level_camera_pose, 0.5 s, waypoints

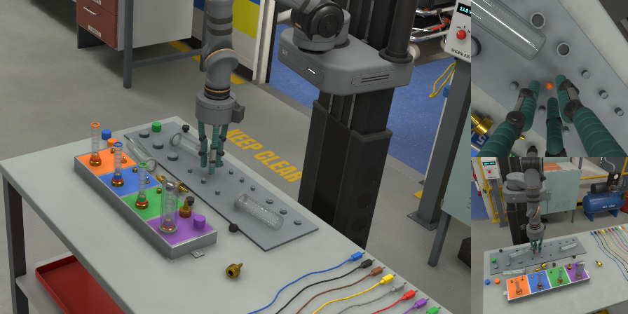R 27 951 1618, 1 100 1, 79 -1 61, 26. Base. Camera 990, 5 50 87, 100 -9 0
R507738654501600501579499561026 B500500500

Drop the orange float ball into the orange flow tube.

R507742654501600500580499560026
